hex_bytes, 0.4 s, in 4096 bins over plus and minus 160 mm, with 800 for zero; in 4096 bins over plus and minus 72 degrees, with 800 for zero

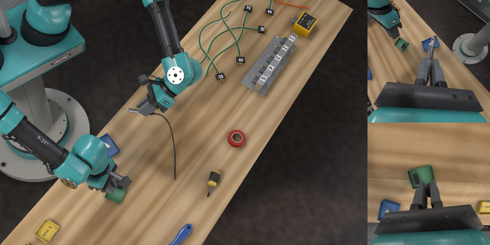R -40 1384 484, 32 93 -21, -35 -9 -93, 11. L 52 1277 709, -64 68 -36, -19 31 93, 11. Camera 1451, 12 88 46, 99 -14 0

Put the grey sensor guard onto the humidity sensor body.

53E7DA484561682574FF68007FF800800800800FFF
